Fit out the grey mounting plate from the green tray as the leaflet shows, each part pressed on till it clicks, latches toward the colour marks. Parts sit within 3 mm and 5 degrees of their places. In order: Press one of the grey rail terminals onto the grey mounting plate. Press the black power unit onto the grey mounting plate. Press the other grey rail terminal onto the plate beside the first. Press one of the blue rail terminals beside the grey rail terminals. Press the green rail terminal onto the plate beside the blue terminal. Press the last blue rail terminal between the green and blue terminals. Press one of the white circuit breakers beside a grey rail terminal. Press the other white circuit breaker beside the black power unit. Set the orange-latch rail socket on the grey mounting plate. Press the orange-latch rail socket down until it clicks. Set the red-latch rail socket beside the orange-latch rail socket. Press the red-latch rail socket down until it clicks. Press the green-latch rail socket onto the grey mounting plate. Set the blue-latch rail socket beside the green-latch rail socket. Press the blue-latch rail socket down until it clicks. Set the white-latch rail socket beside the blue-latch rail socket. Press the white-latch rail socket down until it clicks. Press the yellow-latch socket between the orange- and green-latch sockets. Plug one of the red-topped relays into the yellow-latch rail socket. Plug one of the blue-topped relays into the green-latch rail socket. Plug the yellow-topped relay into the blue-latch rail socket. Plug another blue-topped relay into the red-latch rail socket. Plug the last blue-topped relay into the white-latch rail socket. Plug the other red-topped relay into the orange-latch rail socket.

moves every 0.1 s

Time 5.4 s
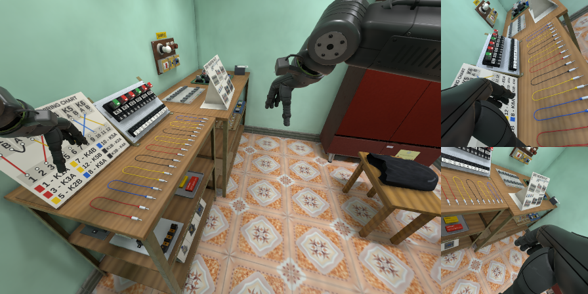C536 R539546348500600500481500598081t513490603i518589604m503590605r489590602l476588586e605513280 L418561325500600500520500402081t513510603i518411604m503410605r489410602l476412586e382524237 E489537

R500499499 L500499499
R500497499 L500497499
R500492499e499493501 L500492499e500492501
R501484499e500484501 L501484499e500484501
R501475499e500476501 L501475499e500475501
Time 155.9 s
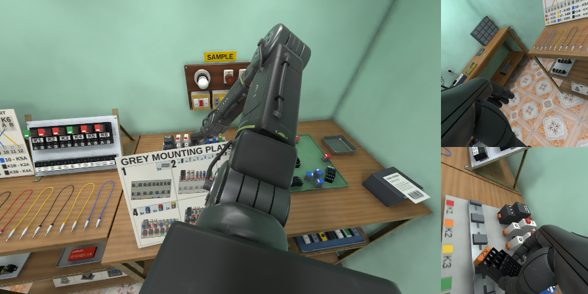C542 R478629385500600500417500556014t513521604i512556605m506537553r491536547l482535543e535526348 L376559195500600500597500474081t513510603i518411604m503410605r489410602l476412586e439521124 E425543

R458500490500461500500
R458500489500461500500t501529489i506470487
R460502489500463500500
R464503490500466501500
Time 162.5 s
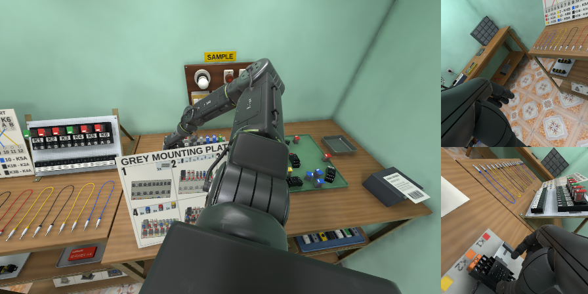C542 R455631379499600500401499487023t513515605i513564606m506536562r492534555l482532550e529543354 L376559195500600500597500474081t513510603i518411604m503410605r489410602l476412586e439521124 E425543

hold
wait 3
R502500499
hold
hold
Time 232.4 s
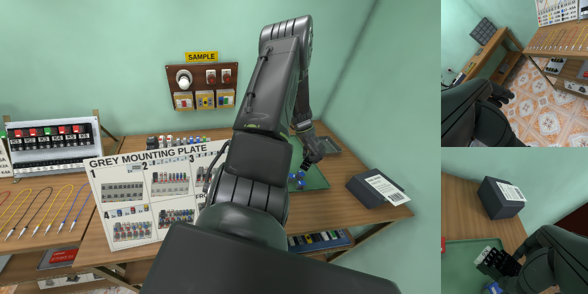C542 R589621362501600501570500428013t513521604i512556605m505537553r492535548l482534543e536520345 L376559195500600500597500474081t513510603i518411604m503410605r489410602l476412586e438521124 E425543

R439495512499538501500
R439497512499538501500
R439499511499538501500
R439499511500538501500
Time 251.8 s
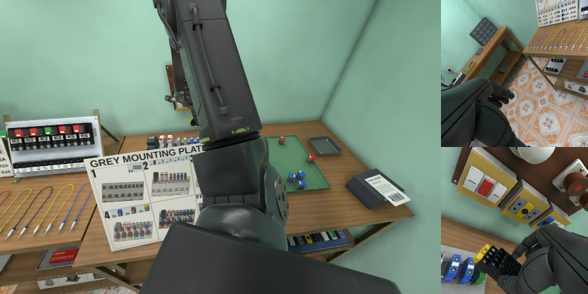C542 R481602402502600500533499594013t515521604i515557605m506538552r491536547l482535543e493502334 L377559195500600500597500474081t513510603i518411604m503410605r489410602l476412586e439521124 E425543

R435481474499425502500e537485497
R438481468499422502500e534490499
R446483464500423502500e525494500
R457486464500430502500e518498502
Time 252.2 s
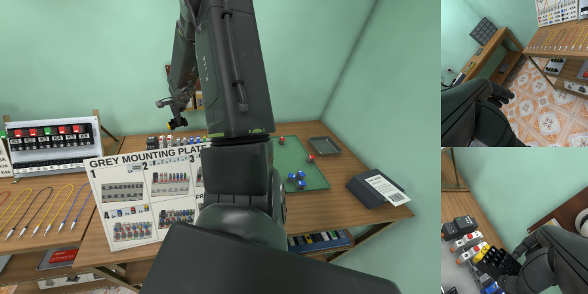C542 R459596392501600501443500582013t515521604i515557605m506538552r491536547l482535543e501498332 L376559195500600500597500474081t513510603i518411604m503410605r489410602l476412586e439521124 E425543

R468489466499438501500e516503505
R477492470499445501500e515507509
R484495474498450500500e514510511
R489496478498456501500e512512513
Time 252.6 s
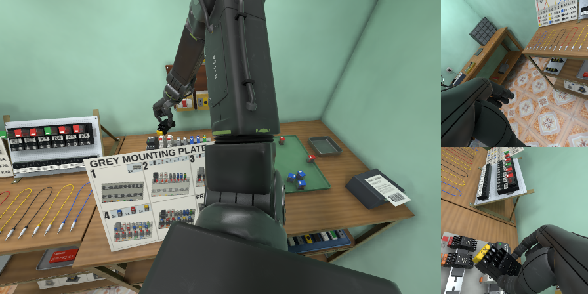C542 R450593384501600501406500534013t515521604i515557605m506538552r491536547l482535543e506499334 L376559195500600500597500474081t513510603i518411604m503410605r489410602l476412586e439521124 E425543

R493496482498461500500e510513513
R496497486499467501500
R497497489499473500500t500528489i503472488
R499498492499479500500
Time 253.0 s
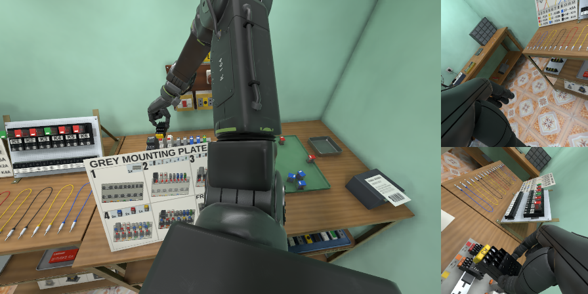C542 R448593380500600500400500501013t515521604i514557605m506538552r491536547l482535543e509502338 L376559195500600500597500474081t513510603i518411604m503410605r489410602l476412586e439521124 E425543

R500498494499486500500
Re503506505
R501498498500496501500
R501499499
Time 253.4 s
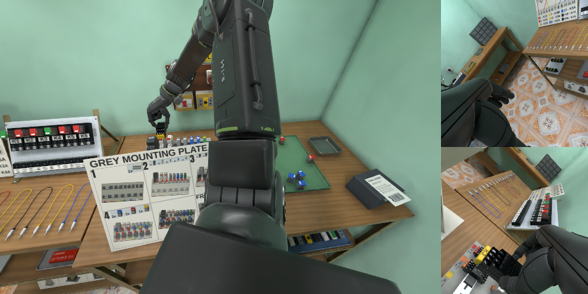C542 R448592378500600500401500488013t513522604i513557605m506538552r491536547l482535543e510504339 L376559195500600500597500474081t513510603i518411604m503410605r489410602l476412586e439521124 E425543

hold
hold
hold
R501509499e493503502
R501521499e489509506
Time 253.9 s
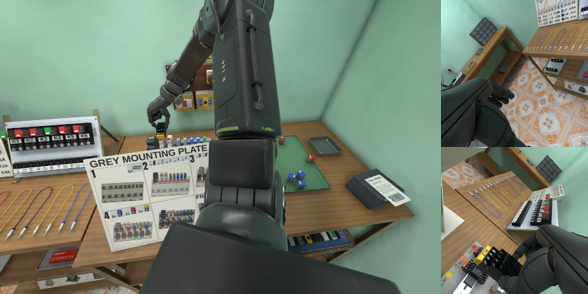C542 R448593379500600500401500488013t513522604i513557605m506538552r491536547l482535543e510505340 L376559195500600500597500474081t513510603i518411604m503410605r489410602l476412586e439521124 E425543

R501535499e485516510
R500545499e484522514
R501553499e481528516
R501557499500501500500e483533518
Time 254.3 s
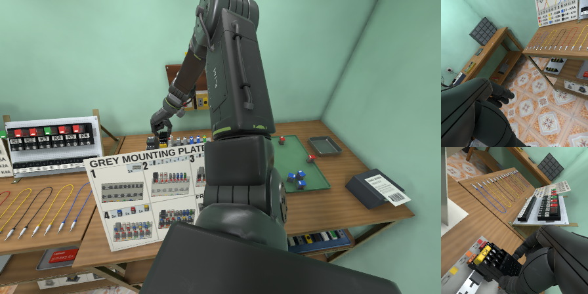C542 R448606378500600500401500488013t513522604i513557605m506538552r491536547l482535543e505511344 L376559195500600500597500474081t513510603i518411604m503410605r489410602l476412586e439521124 E425543

R502556499
R502552499
R502545499
R502539499
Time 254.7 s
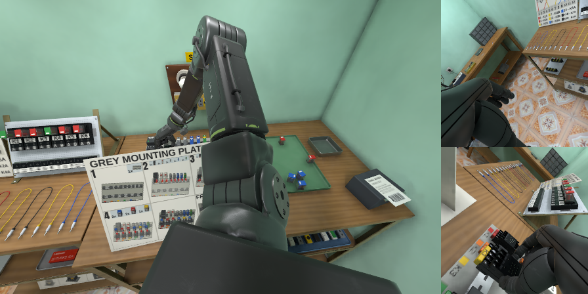C542 R448622378500600499401500488013t513522604i513557605m506538552r491536547l482535543e503523349 L376559195500600500597500474081t513510603i518411604m503410605r489410602l476412586e439521124 E425543

R501531499501500500500
R501524499
R500515499
hold
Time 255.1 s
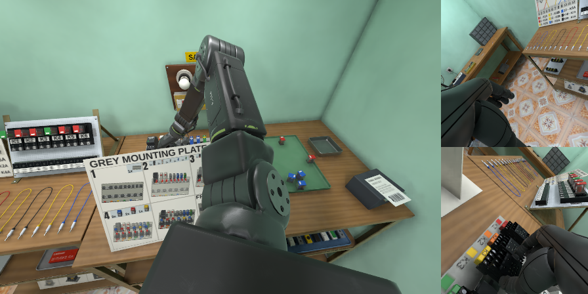C542 R448633378500600500401500488013t513522604i513557605m506538552r491536547l482535543e503530352 L376559195500600500597500474081t513510603i518411604m503410605r489410602l476412586e439521124 E425543

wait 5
R501498499
hold
hold
hold
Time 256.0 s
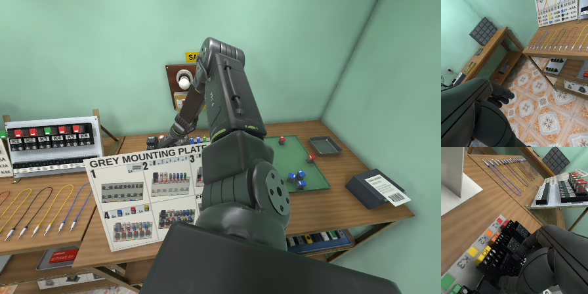C542 R448634378500600500401500488013t513522604i513557605m506538552r491536547l482535543e503531352 L376559195500600500597500474081t513510603i518411604m503410605r489410602l476412586e439521124 E425543

hold
R501499499499500501500
R501500499499499502500
R501500500499499503500
R501501500
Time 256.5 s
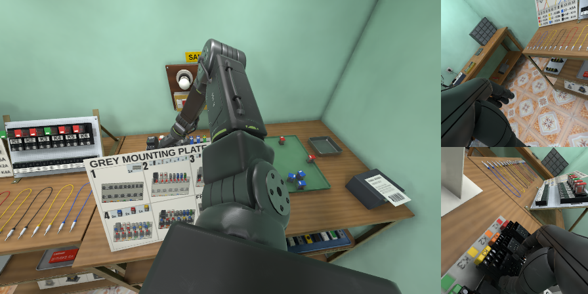C542 R448634378498600499401498488013t513522604i513557605m506538552r491536547l482535543e504532353 L376559195500600500597500474081t513510603i518411604m503410605r489410602l476412586e439521124 E425543

R501502500
R501504499
R501506499
R501506499
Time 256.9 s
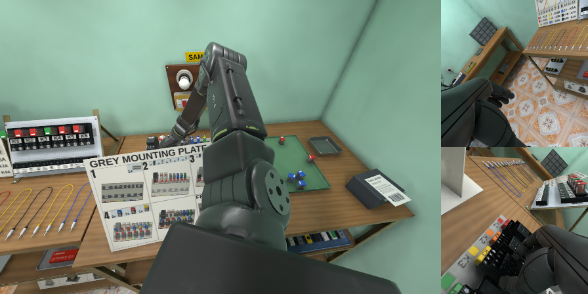C542 R448636378498600499401497487013t513522604i513557605m506538552r491536547l482535543e505533353 L376559195500600500597500474081t513510603i518411604m503410605r489410602l476412586e439521124 E425543

R501506499
R501506499
R501507499
R501507499
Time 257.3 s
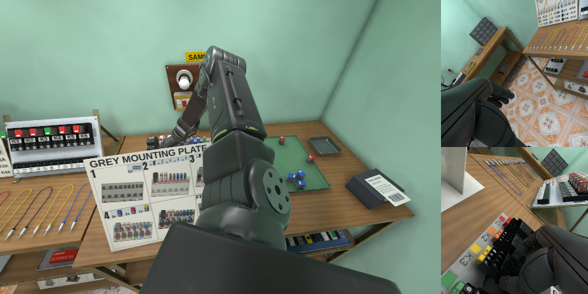C542 R448637379498600499401497487013t513522604i513557605m506538552r491536547l482535543e505535354 L376559195500600500597500474081t513510603i518411604m503410605r489410602l476412586e439521124 E425543

R501508499
R501499499
hold
hold
